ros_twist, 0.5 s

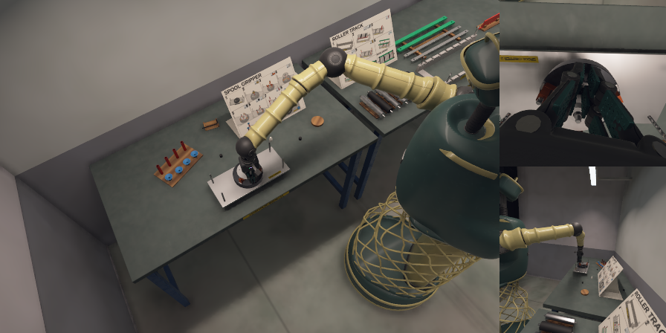R 776 247 957, 0 0 -100, 72 69 0, 9. Base. Camera 266 916 2289, 34 -44 -83, -88 -47 -11

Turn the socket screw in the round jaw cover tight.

twist: {linear: {x: 0.026, y: 0.004, z: 0.000}, angular: {x: 0.02, y: -0.02, z: -2.07}}
gripper: {position: 0.000}
cmd_vel: {linear: {x: 0.000, y: 0.000}, angular: {z: 0.000}}
